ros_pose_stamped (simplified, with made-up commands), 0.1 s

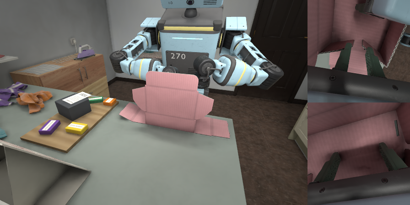R 496 -28 867, 34 -1 -94, -2 -100 0, 80. L 484 93 921, 3 -10 -99, -100 -1 -3, 30. Base. Camera 1114 113 1305, -83 -27 -49, -31 95 -1
right_pose: {position: {x: 0.4960, y: -0.0282, z: 0.8672}, orientation: {x: 0.985, y: -0.009, z: 0.171, w: 0.002}}
right_gripper: {position: 0.0799}
left_pose: {position: {x: 0.4837, y: 0.0928, z: 0.9211}, orientation: {x: 0.709, y: -0.703, z: 0.046, w: 0.024}}
left_gripper: {position: 0.0297}
base: {forward: 0.0000, left: 0.0000, turn_left: 0.000}

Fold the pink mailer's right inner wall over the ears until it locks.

right_pose: {position: {x: 0.4962, y: -0.0323, z: 0.8733}, orientation: {x: 0.987, y: -0.014, z: 0.162, w: -0.002}}
left_pose: {position: {x: 0.4851, y: 0.0948, z: 0.9046}, orientation: {x: 0.710, y: -0.702, z: 0.042, w: 0.022}}
left_gripper: {position: 0.0301}
base: {forward: 0.0002, left: 0.0001, turn_left: 0.000}
